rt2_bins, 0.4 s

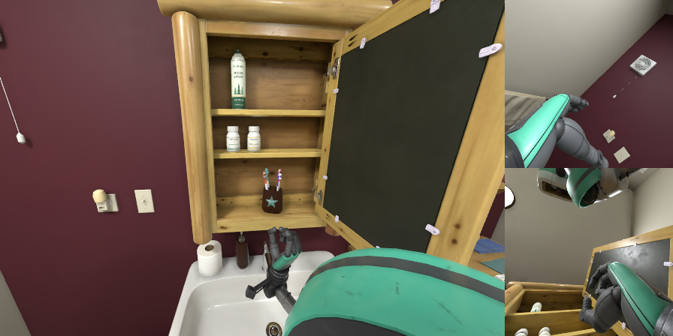R 285 -469 389, 46 -24 86, -83 22 51, 8, tips 17 30 106, 18 63 108, 6 44 74, -10 41 66, -21 39 59. L 519 330 581, 46 -89 -8, -89 -45 -8, 96, tips 15 12 123, 21 -106 124, 4 -106 125, -13 -107 122, -28 -104 102. Camera 62 -73 688, 61 -75 -26, -77 -63 0

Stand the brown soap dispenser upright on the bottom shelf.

0 124 127 120 172 110 161 233 128 128 128 128 128 128 128 128 128 128 128 128 128 128 128 128 128 128 128 128 128 0 128 128 128 128 128 128 128 128 128 128 128 128 128 128 128
